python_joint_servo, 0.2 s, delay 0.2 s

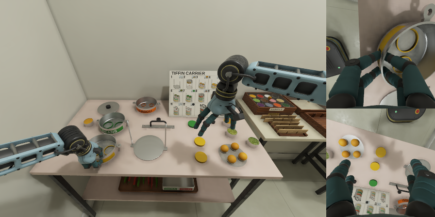R joints 129 65 -121 109 -74 89 130, 443 -300 242, 0 0 -100, 0 100 0, 112, tips 19 -66 131, 19 66 131, -19 66 131, -19 -66 131. L joints 90 40 -113 91 -101 57 46, 550 183 41, 24 -4 -97, 95 -18 24, 0, tips 18 6 130, 19 -5 130, -19 -5 130, -19 6 131. Torso joints 675. Base. Head -14 38. Camera 138 -22 608, 77 -20 -61, -25 -97 0
right.servo_j([2.247, 1.127, -2.116, 1.899, -1.288, 1.558, 2.264])
right.gripper.move(0.112)
right.move_thumb(0.019, -0.066, 0.131)
right.move_index(0.019, 0.066, 0.131)
right.move_middle(-0.019, 0.066, 0.131)
right.move_ring(-0.019, -0.066, 0.131)
left.servo_j([1.579, 0.701, -1.975, 1.592, -1.763, 0.993, 0.800])
left.gripper.move(0.000)
left.move_thumb(0.018, 0.006, 0.130)
left.move_index(0.019, -0.005, 0.130)
left.move_middle(-0.019, -0.005, 0.130)
left.move_ring(-0.019, 0.006, 0.131)
torso.move(0.675)
base.move(0.000, 0.000, 0.000)
head.move(-0.253, 0.656)

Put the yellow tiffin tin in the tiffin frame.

right.servo_j([2.248, 1.128, -2.116, 1.900, -1.288, 1.558, 2.264])
left.servo_j([1.615, 0.720, -1.960, 1.624, -1.746, 1.028, 0.797])
left.move_thumb(0.018, -0.025, 0.105)
left.move_index(0.019, 0.039, 0.086)
left.move_middle(-0.019, 0.039, 0.085)
left.move_ring(-0.019, -0.039, 0.083)
